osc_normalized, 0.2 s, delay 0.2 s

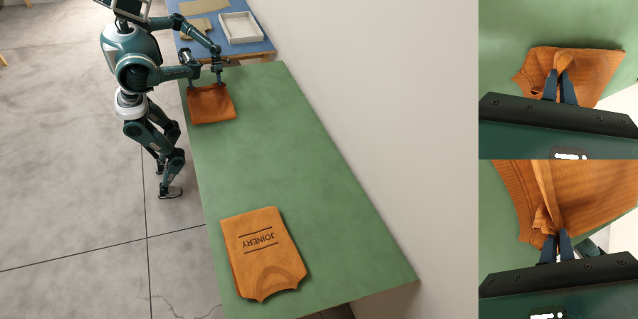R 303 96 847, 0 -52 -85, -1 -85 52, 8. L 487 93 850, -2 -54 -84, -1 -84 54, 7. Base. Camera 199 -1322 1943, 18 57 -80, 96 -26 3

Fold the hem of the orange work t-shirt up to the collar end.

[0.003, 0.005, -0.008, 0.008, 0.000, 0.000, 0.85, 0.000, 0.007, -0.005, 0.007, 0.001, 0.000, 0.87, 0.000, 0.000, 0.000]
